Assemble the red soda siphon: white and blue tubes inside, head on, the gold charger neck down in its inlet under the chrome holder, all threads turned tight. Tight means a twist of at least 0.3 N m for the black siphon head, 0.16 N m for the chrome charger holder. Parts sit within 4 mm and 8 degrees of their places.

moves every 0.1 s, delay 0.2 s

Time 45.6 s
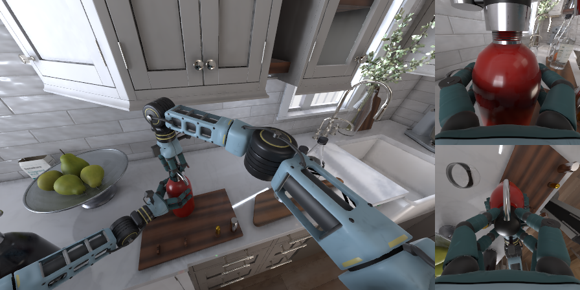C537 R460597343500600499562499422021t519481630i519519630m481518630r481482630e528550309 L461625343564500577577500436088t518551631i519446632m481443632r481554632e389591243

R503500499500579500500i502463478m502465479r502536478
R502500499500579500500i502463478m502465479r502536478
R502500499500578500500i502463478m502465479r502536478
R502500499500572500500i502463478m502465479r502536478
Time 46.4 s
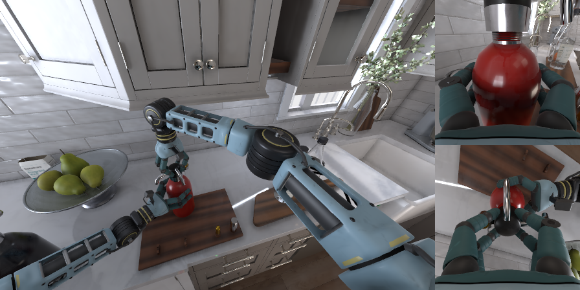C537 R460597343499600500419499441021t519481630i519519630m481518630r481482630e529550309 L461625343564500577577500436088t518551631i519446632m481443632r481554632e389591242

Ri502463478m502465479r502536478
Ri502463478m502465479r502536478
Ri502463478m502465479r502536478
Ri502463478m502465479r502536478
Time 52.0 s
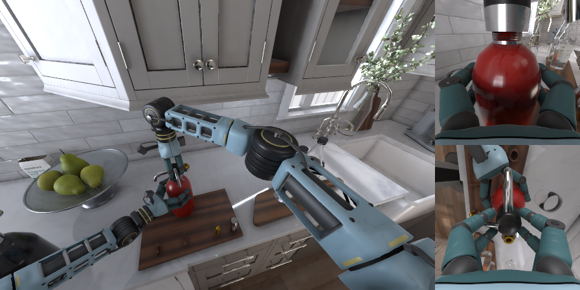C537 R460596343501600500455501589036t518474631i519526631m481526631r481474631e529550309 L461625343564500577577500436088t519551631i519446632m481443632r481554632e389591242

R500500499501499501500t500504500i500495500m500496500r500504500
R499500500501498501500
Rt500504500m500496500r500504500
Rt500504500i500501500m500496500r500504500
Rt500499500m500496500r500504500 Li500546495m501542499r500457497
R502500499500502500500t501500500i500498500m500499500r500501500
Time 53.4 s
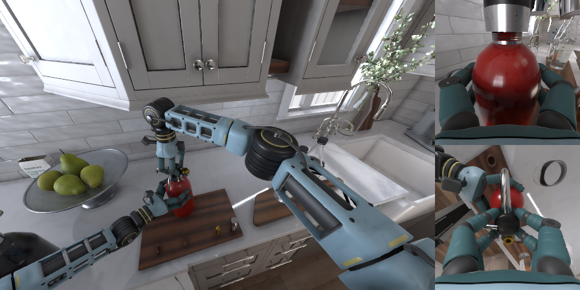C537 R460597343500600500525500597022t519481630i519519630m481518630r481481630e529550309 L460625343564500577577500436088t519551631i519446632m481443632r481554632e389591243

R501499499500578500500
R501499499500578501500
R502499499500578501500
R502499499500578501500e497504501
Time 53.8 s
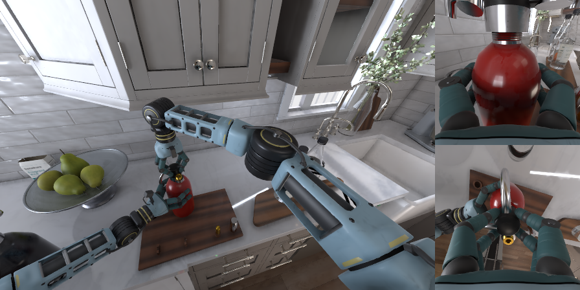C537 R460597343500600500589500546021t519481629i519519630m481518630r481481630e528550309 L460625343564500577577500436088t519550631i519446632m481443632r481554632e389591243

R502499499500578500500
R502499499500578500500
R502499499500577500500
R502499499500577500500
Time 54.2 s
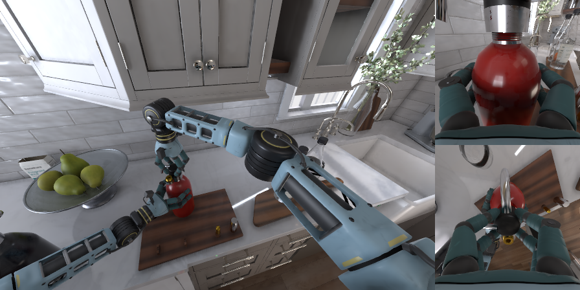C537 R460597343500600500593500464021t519481629i519519630m481518630r481481630e529551309 L460625343564500577577500436088t519550631i519446632m481443632r481554632e389591242

R502499499500578501500
R502499499500578500500
R502499499500578500500
R502499499500578500500
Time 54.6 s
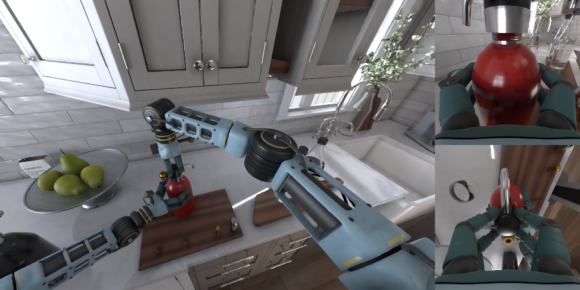C537 R460597343500600500535500406021t519481629i519519630m481518630r481482630e529552309 L461625343564500577577500436088t519550631i519446632m481443632r481554632e390591243

R502499499500578500500
R502499499500576500500
R502499499500566500500
R502499499500554500500
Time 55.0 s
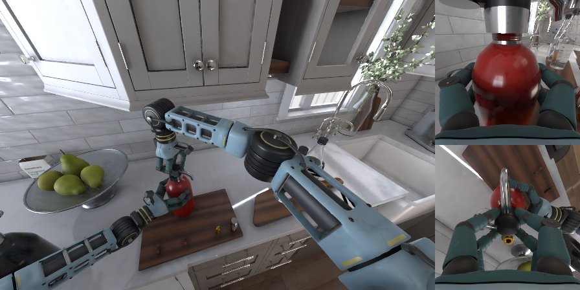C537 R460597343500600500453500412021t519481629i519519630m481518630r481482630e529552309 L461625343564500577577500436088t519550631i519446632m481443632r481554632e390591243

R502499499500535500500
hold
R502499499500508501500
hold
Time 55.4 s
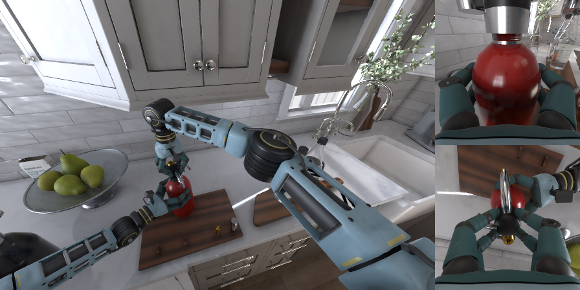C537 R460597343500600500413500450021t519481629i519519630m481518630r481482630e528552309 L461625343564500577577500436088t519550631i519446632m481443632r481554632e390591242

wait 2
Rt500517493i500473486m500474487r500527486
Rt500506498i500490497m500491497r500510497
Rt500499500i500501500m500501500r500499500
Rt500497500i500503500m500503500r500497500
Rt500496500i500503500m500503500r500497500
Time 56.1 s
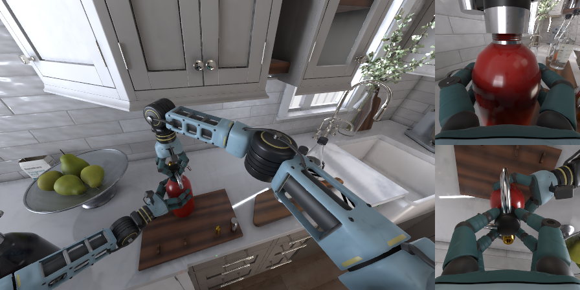C537 R460597343499600500411499454022t519481629i519519630m481518630r481481630e529552309 L461625343564500577577500436088t519550631i519446632m481443632r481554632e390591243

hold
Rr500498500
Rt499501500
R502498498
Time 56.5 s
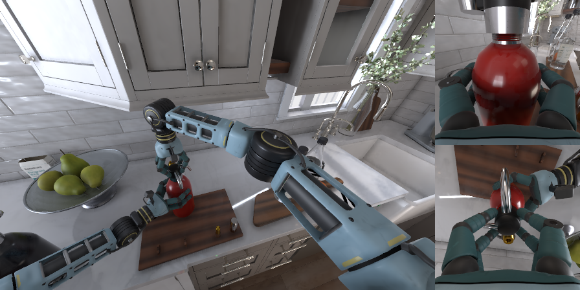C537 R460597343499600500411499454031t519476630i519523631m481522630r481477631e529552309 L461625343564500577577500436088t519550631i519446632m481443632r481554632e390591243

R502490498t500501500
R502481498500499500500
R502476499500496500500i500501500m500502500r500499500
R502477499500490500500t500498501i500502500m500503500r500498500
R502483499501476500500t499497501
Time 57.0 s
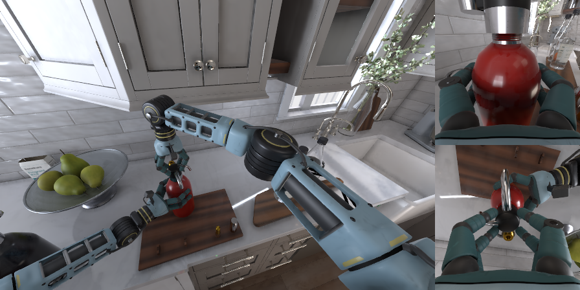C537 R460594343499600500411499454030t519477630i519523631m481522630r481476631e528550309 L461625343564500577577500436088t519550631i519446632m481443632r481554632e389591242

R502491498501460500500i500502500
R502496498501444500500m500502501
R502498499500432499500r500499500
R502499499500425499500
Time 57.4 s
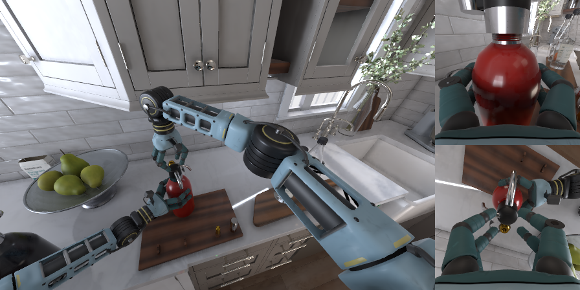C537 R460589343499600500428500431034t518475631i519525631m481525630r481475631e528548308 L461625343564500577577500436088t519550631i519446632m481443632r481554632e390591243

R501500499500421500500 Lm501541499
R501500498501420500500t500499500
R502500498501420500500
R502499499501420500500
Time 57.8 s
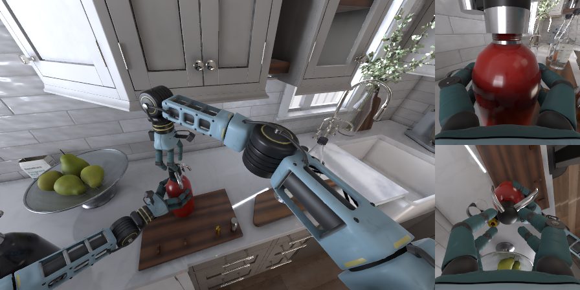C537 R460589343500600500500500400035t518475631i519526631m481526631r481474631e527547308 L461625343564500577577500436088t519550631i519446632m481443632r481554632e390591242

R502499499500419500500
R502499499500419500500
R502500498500419500500
R502500498500420500500
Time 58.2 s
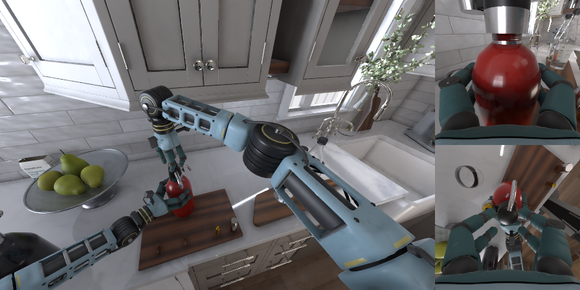C537 R460589343500600500577500436036t518474631i519526631m481527631r481474631e527547308 L461625343564500577577500436088t519550631i519446632m481443632r481554632e389591242

R502500499501420500500
R502499499501420500500
R502499499501419500500
R502499499500419500500
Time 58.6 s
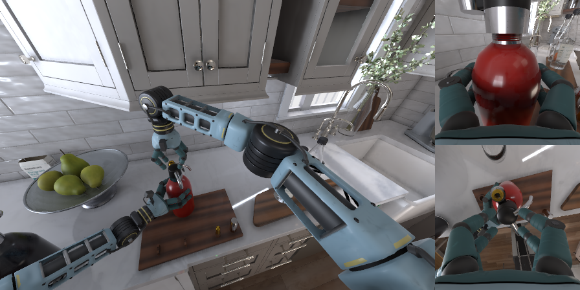C537 R460589343500600500598500518036t518474631i519526631m481527631r481474631e527547308 L461625343564500577577500436088t519550631i519446632m481443632r481554632e389591242

R502499499500419500500
R501499499500420500500
R501500499500421500500
R502500499500427500500
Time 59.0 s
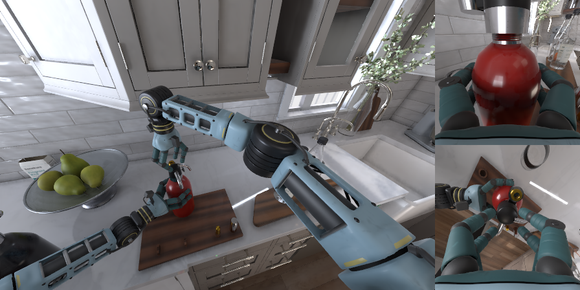C537 R460589343500600500549500587036t518474631i519526631m481527631r481474631e527547308 L461625343564500577577500436088t519550631i519446632m481443632r481554632e389591242

R502501498500435500500
R502506498500452500500
R502513499500468500500
R502521499500483500500
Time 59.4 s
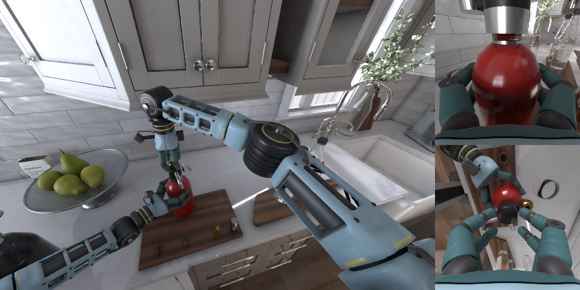C537 R460589343500600500473500596036t518474631i519526631m481527631r481474631e528547308 L461625343564500577577500436088t519550631i519446632m481443632r481554632e390591243

R502525499
R502520499
hold
hold
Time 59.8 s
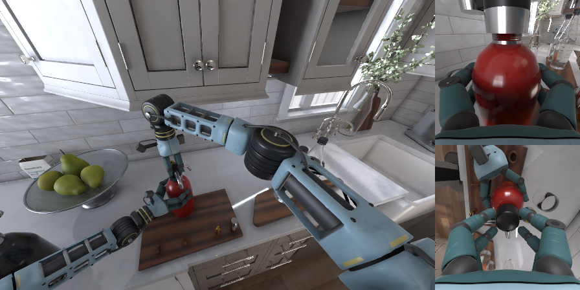C537 R460596343500600500454500589036t518474631i519526631m481527631r481474631e528550309 L461625343564500577577500436088t519550631i519446632m481443632r481554632e390591242

hold
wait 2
R502499499500499500500t500504501i500496501m500495500r500504501
hold
Rt500504500i500495500m500495500r500504500
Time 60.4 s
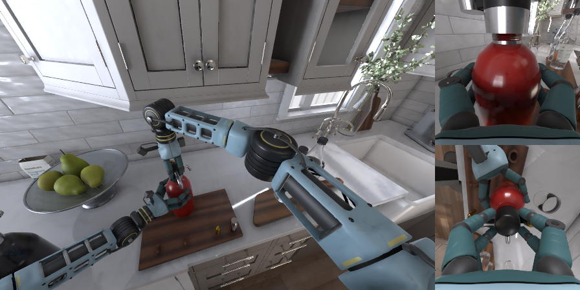C537 R460597343500600500454500589036t518474631i519526631m481527631r481474631e529551309 L461625343564500577577500436088t519550631i519446632m481443632r481554632e389591242

R502500498500499500500t500506500i500494500m500495500r500506500
Rt500501500i500499500m500495500r500506500
R502500499500502500500t500505499i500492498m500492498r500507498
R501500499500514500500t500515494i500476490m500477490r500521491
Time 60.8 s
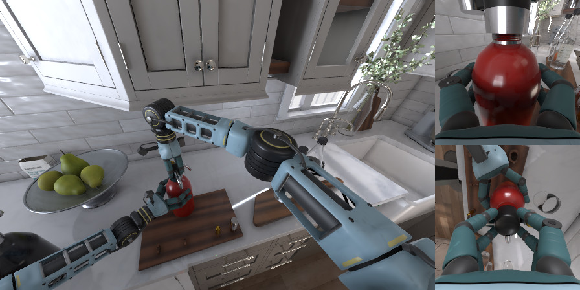C537 R460597343500600500453500588028t518478631i519522632m481522631r481478631e528551309 L461625343564500577577500436088t519550631i519446632m481443632r481554632e389591242

R501500499500530500500t500523489i500465481m500466481r500533482
R502500499500549500500t500518492i500472487m500473487r500527487
R502499499500563500500t500517493
R502499499500572500500
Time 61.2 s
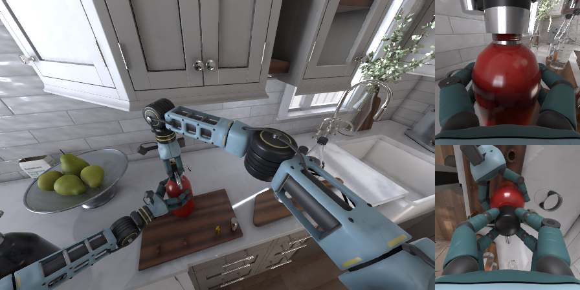C537 R460598343500600500464500593022t519481630i519519631m481519630r481481631e528551309 L460625343564500577577500436088t519550631i519446632m481443632r481554632e389591243

R501499499500575500500t500519492i500470484m500471485r500529485
R501499498500577500500t499521490i500466481m500467482r500533482
R502499498501577500500t499523489i500463479m500464479r500536479e498504500
R502499498501578500500
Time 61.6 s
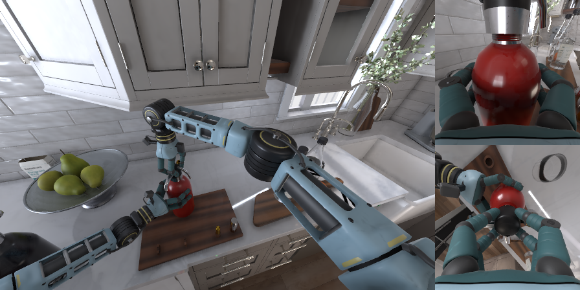C537 R460598343500600500534500594022t519481630i519519631m481518630r481481631e528551309 L461625343564500577577500436088t519550631i519446632m481443632r481554632e389591243

R502499499501578501500
R502499499500578501500
R502499499500578501500
R501499499500578500500
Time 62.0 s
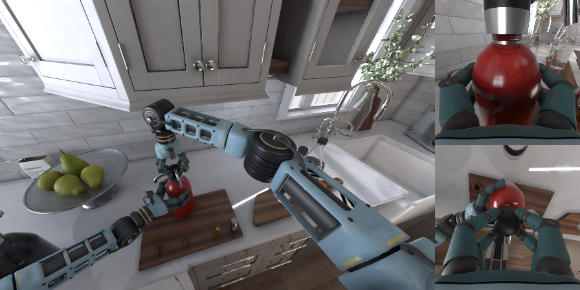C537 R460598343500600500593500537021t519481630i519519631m481518630r481481630e528552309 L461626343564500577577500436088t519550631i519446632m481443632r481554632e390591242

R501499499500577500500
R501499499500577500500
R502499499500577500500
R502499499500578500500
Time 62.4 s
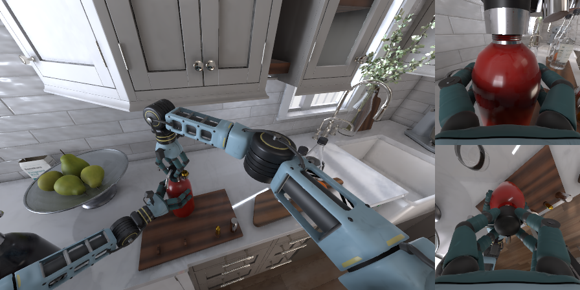C537 R460598343500600500589500455021t519481630i519519631m481518630r481481630e528552309 L461626343564500577577500436088t519550631i519446632m481443632r481554632e390591243

R502499499500578500500
R502499499500578500500
R502499499500578500500
R502499499500578500500
